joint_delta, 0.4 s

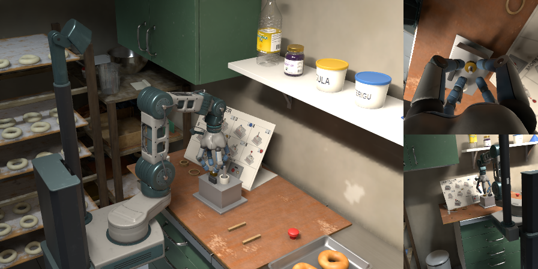R joints -26 17 -5 120 0 65 21, 496 115 151, 0 0 -100, 97 -23 0, 42, tips 0 -31 158, 31 0 157, 0 30 157, -29 0 157. Torso joints 594. Base. Camera -459 -1307 1117, 48 76 -43, 85 -53 0

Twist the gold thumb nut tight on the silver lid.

R500501518533499448500501t500500500i500500500m500500500r498500501 B500500500
